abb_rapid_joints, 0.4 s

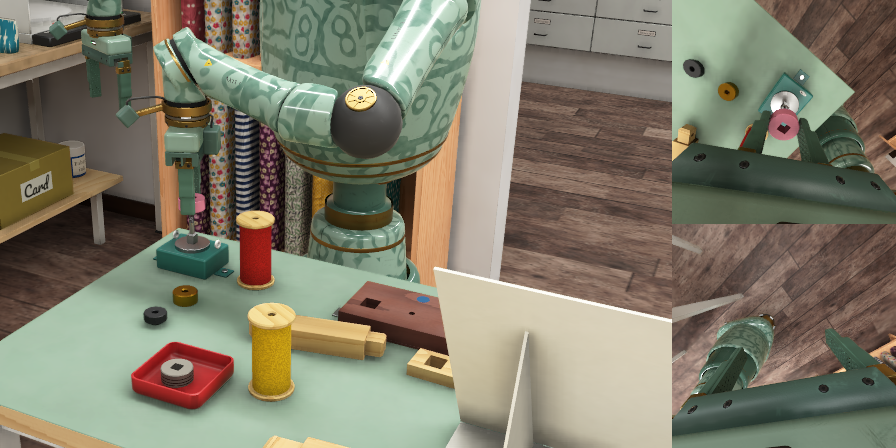R joints -23 108 -5 132 -119 63 -147, 295 -382 939, 0 0 -100, 0 -100 0, 110. L joints 59 24 -72 107 102 -125 78, 396 73 909, 0 0 -100, -65 -76 0, 38. Torso joints 373. Base. Camera 1044 1181 1432, -59 -70 -40, -77 63 3
T_ROB_R: MoveAbsJ [-23.1,108.1,-4.8,132.0,-118.6,63.2,-147.5], vmax, fine, tool0;
T_ROB_R: g_MoveTo 110.0;
T_ROB_L: MoveAbsJ [58.6,23.8,-72.1,106.7,101.9,-124.7,77.7], vmax, fine, tool0;
T_ROB_L: g_MoveTo 38.0;
Set_torso [372.6];
Set_base [0.0,0.0,0.0];

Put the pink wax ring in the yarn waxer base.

T_ROB_L: MoveAbsJ [57.4,23.4,-72.0,105.6,99.9,-123.7,76.3], vmax, fine, tool0;
T_ROB_L: g_MoveTo 35.3;
Set_base [0.1,-0.1,0.0];
